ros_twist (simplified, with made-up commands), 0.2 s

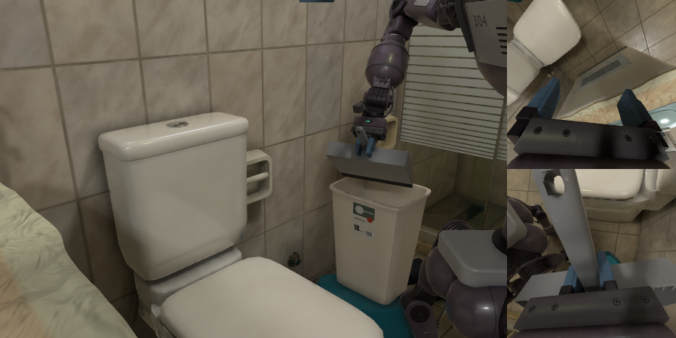R 378 -331 732, 29 53 -80, 88 -47 0, 22. L 584 421 1137, 3 0 -100, 0 100 0, 94. Camera 624 876 1105, 7 -94 -33, -100 -6 -2

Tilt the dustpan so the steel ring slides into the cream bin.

right_twist: {linear: {x: -0.056, y: -0.107, z: 0.106}, angular: {x: 0.59, y: -0.31, z: 0.00}}
right_gripper: {position: 0.000}
left_twist: {linear: {x: 0.000, y: 0.000, z: 0.000}, angular: {x: 0.00, y: 0.00, z: 0.00}}
left_gripper: {position: 0.094}
